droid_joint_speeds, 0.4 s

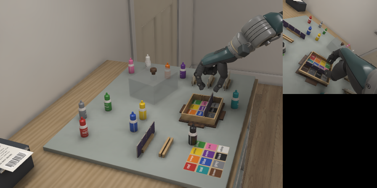R joints 84 86 -95 144 -139 63 -109, 412 -226 106, 10 3 -99, 100 -1 10, 28, tips 15 25 124, 24 68 126, 6 68 125, -10 41 63, -22 40 57. Torso joints 635. Base. Camera 222 691 596, 37 -79 -48, -92 -40 -5

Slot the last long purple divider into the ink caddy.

[0.07, 0.22, 0.15, -0.06, 0.17, -0.54, 0.12, 0.71, 0.000, 0.000, 0.000, 0.000, 0.000, 0.000, 0.003, 0.000, 0.002, 0.000, 0.000, 0.004, 0.002, 0.000, 0.003, 0.000, 0.000, 0.000, 0.000]
